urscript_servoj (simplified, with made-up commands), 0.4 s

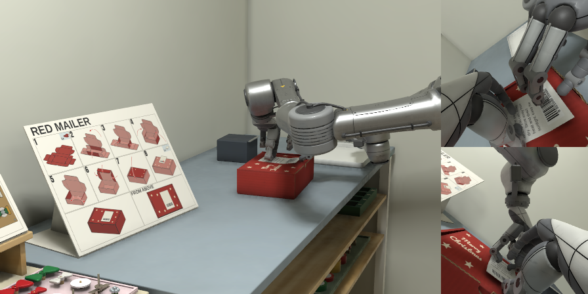R joints 54 36 -81 131 -23 -105 89, 570 -49 865, 67 -3 -74, 74 2 67, 31, tips 14 25 135, 26 72 135, 7 72 136, -11 43 71. L joints 73 33 -59 92 91 -63 -19, 646 -55 836, 0 -2 -100, -4 100 -2, 8, tips 17 -33 122, 18 -68 123, 7 -47 81, -11 -44 71. Torso joints 570. Camera 222 1728 1259, 30 -93 -21, -95 -31 0
right: servoj([0.9464, 0.6281, -1.4211, 2.2879, -0.3953, -1.8325, 1.5542])
right: rq_move(179)
right: set_thumb([0.014, 0.025, 0.135])
right: set_index([0.026, 0.072, 0.135])
right: set_middle([0.007, 0.072, 0.136])
right: set_ring([-0.011, 0.043, 0.071])
left: servoj([1.2765, 0.5710, -1.0384, 1.6137, 1.5890, -1.1011, -0.3363])
left: rq_move(236)
left: set_thumb([0.017, -0.033, 0.122])
left: set_index([0.018, -0.068, 0.123])
left: set_middle([0.007, -0.047, 0.081])
left: set_ring([-0.011, -0.044, 0.071])
set_torso([0.570])

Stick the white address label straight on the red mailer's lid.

right: servoj([0.9166, 0.6287, -1.3381, 2.3856, -0.3372, -1.8754, 1.4824])
right: rq_move(191)
right: set_thumb([0.015, 0.029, 0.135])
right: set_index([0.025, 0.072, 0.135])
left: servoj([1.2730, 0.5660, -1.0459, 1.6120, 1.5818, -1.0992, -0.3355])
left: rq_move(232)
left: set_thumb([0.017, -0.034, 0.122])
left: set_index([0.017, -0.073, 0.126])
set_torso([0.568])
